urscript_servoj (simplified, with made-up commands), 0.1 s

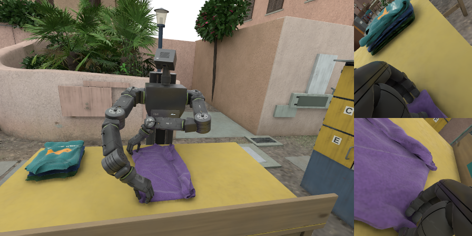R joints 80 20 -93 32 129 -69 -82, 659 -147 794, -1 2 -100, 13 99 2, 16, tips 13 25 105, 18 54 105, 4 54 105, -10 54 102, -23 56 92. L joints 77 -2 -102 110 46 -57 50, 298 -193 795, 0 -2 -100, -27 96 -2, 22, tips 13 -21 104, 18 -56 105, 3 -56 105, -10 -56 102, -23 -57 92. Torso joints 622. Base. Camera 1220 -166 1329, -92 22 -32, 21 98 7
right: servoj([1.3969, 0.3515, -1.6164, 0.5581, 2.2550, -1.2069, -1.4293])
right: rq_move(203)
right: set_thumb([0.013, 0.025, 0.105])
right: set_index([0.018, 0.054, 0.105])
right: set_middle([0.004, 0.054, 0.105])
right: set_ring([-0.010, 0.054, 0.102])
right: set_little([-0.023, 0.056, 0.092])
left: servoj([1.3526, -0.0340, -1.7788, 1.9269, 0.8017, -0.9949, 0.8656])
left: rq_move(186)
left: set_thumb([0.013, -0.021, 0.104])
left: set_index([0.018, -0.056, 0.105])
left: set_middle([0.003, -0.056, 0.105])
left: set_ring([-0.010, -0.056, 0.102])
left: set_little([-0.023, -0.057, 0.092])
set_torso([0.622])
set_base([0.000, 0.000, 0.0000])

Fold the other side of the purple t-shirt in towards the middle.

right: servoj([1.3928, 0.3370, -1.6152, 0.5392, 2.2534, -1.2080, -1.4331])
right: rq_move(232)
right: set_thumb([0.013, 0.030, 0.105])
right: set_index([0.018, 0.049, 0.105])
right: set_middle([0.004, 0.049, 0.105])
right: set_ring([-0.010, 0.049, 0.102])
right: set_little([-0.023, 0.051, 0.092])
left: servoj([1.3501, -0.0204, -1.7833, 1.9416, 0.7969, -0.9889, 0.8611])
left: rq_move(209)
left: set_thumb([0.012, -0.024, 0.104])
left: set_index([0.018, -0.052, 0.105])
left: set_middle([0.003, -0.051, 0.105])
left: set_ring([-0.010, -0.051, 0.102])
left: set_little([-0.023, -0.052, 0.092])
set_base([0.000, 0.000, 0.0002])
